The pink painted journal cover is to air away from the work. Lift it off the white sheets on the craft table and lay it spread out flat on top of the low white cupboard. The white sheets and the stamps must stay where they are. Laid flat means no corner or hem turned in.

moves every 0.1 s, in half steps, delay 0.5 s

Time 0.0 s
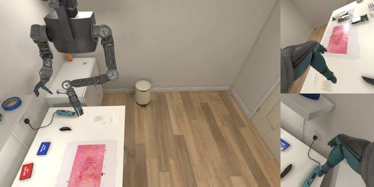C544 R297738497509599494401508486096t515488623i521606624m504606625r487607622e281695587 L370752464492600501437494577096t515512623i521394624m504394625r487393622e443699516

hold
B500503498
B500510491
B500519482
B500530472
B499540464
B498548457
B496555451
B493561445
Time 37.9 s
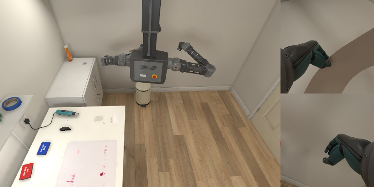C544 R613734689499588547497453588020t515529624i521564625m504564625r488565622e663725566 L511739699527552581475585453000t515462625i520450625m505449627r488453622e404744635

B500497539
B500497533
B500498527
B500498522
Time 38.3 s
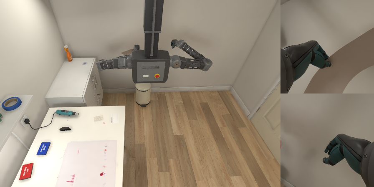C544 R594734703491588546482453586020t515529624i521564625m504564625r488565622e663725591 L492739695513552584483585450000t515462625i520450625m505449627r488453622e396744614

B499499516
B499499510
hold
hold
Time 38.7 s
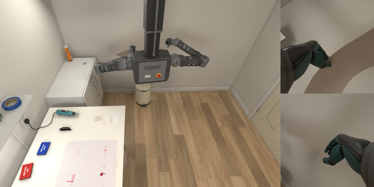C544 R580734710486588545473453584020t515529624i521564625m504564625r488565622e661725608 L479739691503552585489585448000t515462625i520450625m505449627r488453622e393744599

hold
hold
hold
hold
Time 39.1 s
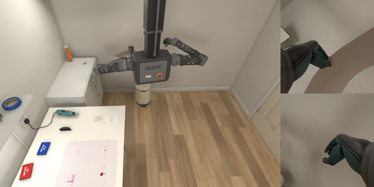C544 R574735711484588544469453583020t515529624i521564625m504564625r488565622e659725614 L475739689500552585491585448000t515462625i520450625m505449627r488453622e392744592

hold
hold
hold
L479500500500494500500
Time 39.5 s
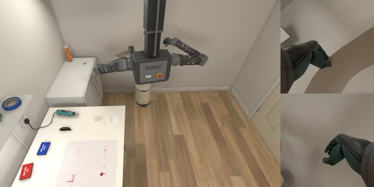C544 R575734712484588544469453583020t515529624i521564625m504564625r488565622e659725614 L475739689500552585491585448000t515462625i520450625m505449627r488453622e392744592

L454500498500488500500
L430500497500480500500
L415500499500476500500
L404500499500474500500
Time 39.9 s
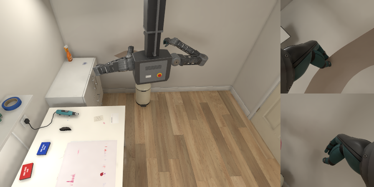C544 R575734712484588544469453583020t515529624i521564625m504564625r488565622e659725614 L475739689500552585491585448000t515462625i520450625m505449627r488453622e392744592

L398500500500472500500
L394500498500470500500
L394500496500468500500
L393500494500468500500
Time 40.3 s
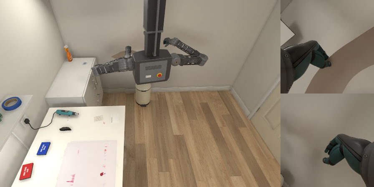C544 R575734712484588544469453583020t515529624i521564625m504564625r488565622e659725614 L464739689491552585497585447000t515462625i520450625m505449627r488453622e390742588

L394502492500470500500
L396502484500470500500
L398500479500468500500
L396500476500468500500
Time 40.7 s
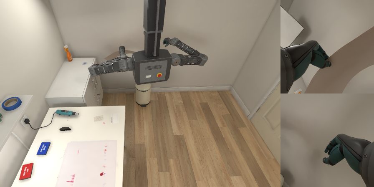C544 R575734712484588544469453583020t515529624i521564625m504564625r488565622e659725614 L442739689474552581507585448000t515462625i520450625m505449627r488453622e385736579

L396500476500468500500
L396500476500468500500
L396500476500468500500
L398500470500468500500
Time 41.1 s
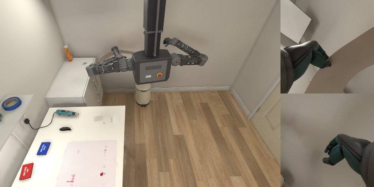C544 R575734712484588544469453583020t515529624i521564625m504564625r488565622e659725614 L419739686457552574519585450000t516462625i520450625m505449627r488453622e383730571

L400500465500468500500
L402500459500466500500
L404500458500466500500
L405500456500466500500
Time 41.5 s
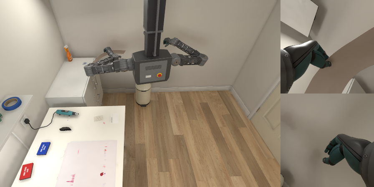C544 R575734712484588544469453583020t515529624i521564625m504564625r488565622e659725614 L397739680442553562530585456000t516462625i520450625m505450627r488453622e381724565

L411502458498468499500
L436502470499476502500
L465500483499486502500
L482500490500492500500
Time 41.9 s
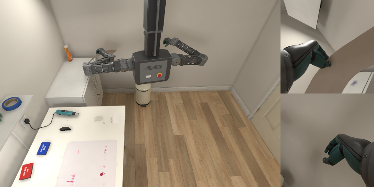C544 R575734712484588544469453583020t515529624i521564625m504564625r488565622e659725614 L375739672429553547539585464000t516462625i520450625m505450626r488453622e380718560

Re498500499 L484500491500494500500e501506496
Re500498500 L482500490500494500500e502512494
L480504490500492500500e500512492
L479500487500492500500e502512492
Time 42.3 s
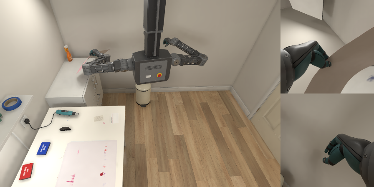C544 R575734712484588544469453583020t515529624i521564625m504564625r488565622e659725614 L359739664421552532545585472000t516462625i520450625m505450626r488453622e380715557

L480498490500492500500e500508492
L482500490500494500500e501506496
L483498493500494500500e501510496
L479500487500492500500e502510494
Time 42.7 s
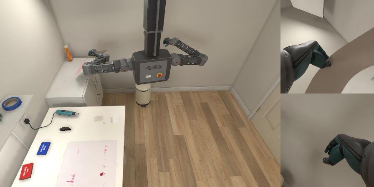C544 R575734712484588544469453583020t515529624i521564625m504564625r488565622e659725614 L356739662420552529546585474000t516462625i520450625m505450626r488453622e380715556

L457500470500480500500e502516492
L435500453500470500500e507538485
L422500442500464500500e514568481
L421502438500464500500e521586486
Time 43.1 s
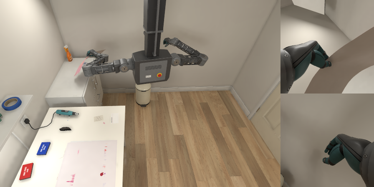C544 R575734712484588544469453583020t515529624i521564625m504564625r488565622e659725614 L352739660419552525547585476000t516462625i520450625m505450626r488453622e381717555

L422504440500462500500e526594496
L425512445499464502500e529590509
L430538463500474500500e536592520
L433568479500484500500e542594526
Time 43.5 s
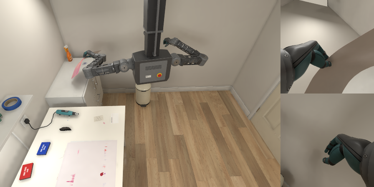C544 R575734712484588544469453583020t515529624i521564625m504564625r488565622e659725614 L341739653416553512551585484000t516462626i520450625m505450626r488453622e381721553

L440588492500488500500e540580531
L448594499500492500500
L461598503501496498500
L475602501501496498500
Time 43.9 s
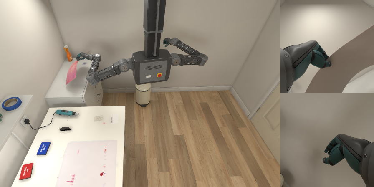C544 R575734712484588544469453583020t515529624i521564625m504564625r488565622e659725614 L325741640416553490553585497000t516462626i520450625m505450626r488453622e387740552

L494608500501498496500
L508608502
L514604502499502496500e523526513
L514598502500500494500e521522515
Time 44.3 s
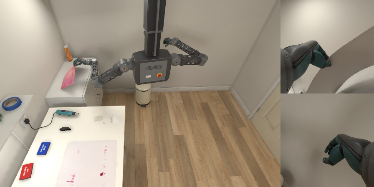C544 R575734712484588544469453583020t515529624i521564625m504564625r488565622e659725614 L313759638418554483554584502000t516462626i520450625m505450626r488453622e394755558

L513584500501500490500
L512566502501500490500
L510544501500500492500
L508530500500500494500
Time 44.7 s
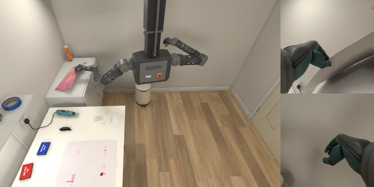C544 R575734712484588544469453583020t515529624i521564625m504564625r488565622e659725614 L312782638419556482556583503000t516462625i520450625m505450626r488453622e399763562

hold
L500504500
hold
hold
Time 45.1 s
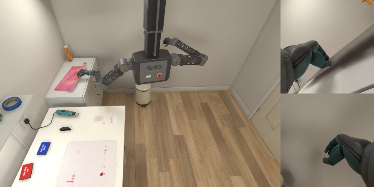C544 R575734712484588544469453583020t515529624i521564625m504564625r488565622e659725614 L315798638422561482561579503000t516462625i520450625m505450626r488453622e403767565

hold
hold
Lt500485495i500508497m500503498r500498500
L498498499t499498498i501495501m499492500r500492500
L498496499t499514499i501482502m499480500r498473502
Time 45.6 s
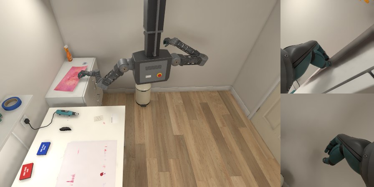C544 R575734712484588544469453583020t515529624i521564625m504564625r488565622e659725614 L315801638424562482563578502000t516462625i520450625m505450626r488453622e404768566

L496496499t499521499i500474500m500477500r499474500
Lt499521499i500477499m500484499r501482499
L497498501t500511500i500485498m500490499r501492498
L497496501t500505500i500495499r501496499
Lr500497500
L498498499t501503500
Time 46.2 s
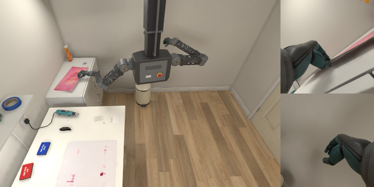C544 R575734712484588544469453583020t515529624i521564625m504564625r488565622e659725614 L315800638424562482563578502004t516464625i521446627m504443626r487444622e404768566

L500498500
L516496501501500496500
L535494501500500492500
L554492500500500487500t500499500
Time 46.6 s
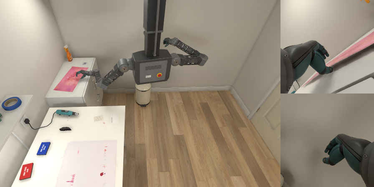C544 R575734712484588544469453583020t515529624i521564625m504564625r488565622e659725614 L314800638424562482563578503043t515482624i521423625m504424625r487424621e404768566

L566486502500502485500e505504470
L575476502502506486500e502500461
L575464500504510489500e502496454
L573454500505514491500e500492452
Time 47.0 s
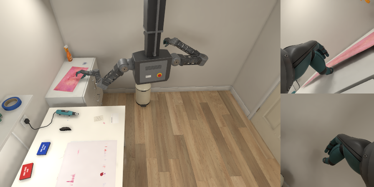C544 R575734712484588544469453583020t515529624i521564625m504564625r488565622e659725614 L315799638424563482564577503046t515484624i521423625m504424625r488423622e404768565

L570448499505516491500e502492454
L561452500504516493500e518508464
L551460499504514493500e523514472
L540470500502510494500e514508481
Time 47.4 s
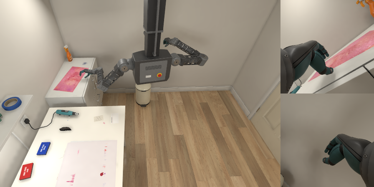C544 R575734712484588544469453583020t515529624i521564625m504564625r488565622e659725614 L329796639430570485571571502045t515484624i521423625m504424625r488423622e405769559

L527478500501506496500
L513488500
L504496501500502500500
hold
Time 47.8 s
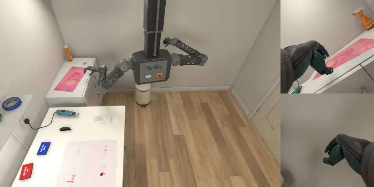C544 R575734712484588544469453583020t515529624i521564625m504564625r488565622e659725614 L344787639434575495575566496045t515483624i521423625m504424625r488423622e406768549

L500500500
hold
hold
hold
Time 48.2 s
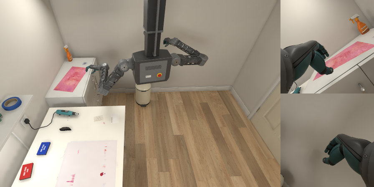C544 R575734712484588544469453583020t515529624i521564625m504564625r488565622e659725614 L350782639436577499577564493045t515483624i521423625m504424625r488423622e408769546

hold
hold
hold
hold
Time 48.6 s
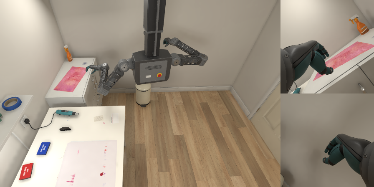C544 R575734712484588544469453583020t515529624i521564625m504564625r488565622e659725614 L350782639436577499576564492045t515483624i521423625m504424625r488423622e408769546

hold
hold
hold
hold
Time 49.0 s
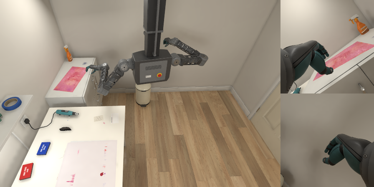C544 R575734712484588544469453583020t515529624i521564625m504564625r488565622e659725614 L350782639436577499576564492045t515483624i521423625m504424625r488423622e408769546

done
